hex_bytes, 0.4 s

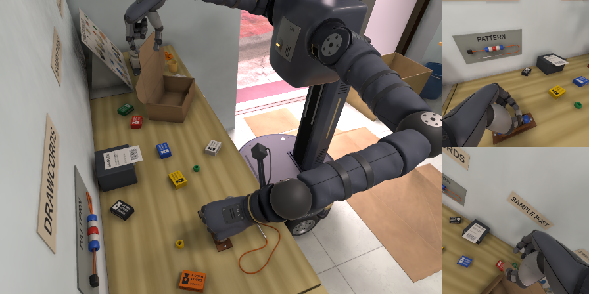R -195 327 738, 0 100 0, -95 0 -30, 21, tips 15 22 124, 15 72 125, 6 44 75, -10 40 66, -21 39 59. L -13 569 387, -20 84 50, 94 2 34, 3, tips 15 -35 124, 16 -61 125, 6 -45 63, -11 -42 56, -22 -42 51. Base. Camera 628, 1 68 73, 100 -1 0

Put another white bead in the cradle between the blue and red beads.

800800800800800800C8A8008008008008008008008008008008008008008008007B083884D7F78647BBFF1800800800800800800800800800800800800800800800800800800
